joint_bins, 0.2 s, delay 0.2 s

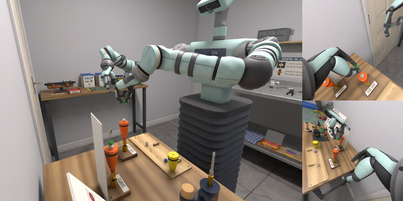R joints 53 50 -28 85 114 -86 31, 538 -178 248, -24 35 -91, 82 57 0, 32, tips 13 9 105, 13 70 106, 5 36 62. L joints 73 36 -57 85 82 -70 74, 567 -5 237, -10 -35 -93, -96 26 0, 4, tips 13 -27 105, 14 -49 106, 6 -37 56. Torso joints 346. Base. Camera 812 530 407, -55 -79 -28, -82 57 1

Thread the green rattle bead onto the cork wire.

128 128 128 128 128 128 128 101 128 128 128 128 128 128 128 128 128 127 128 128 128 127 129 128 0 128 128 128 128 128 128 128 128 128 128 128 128 128
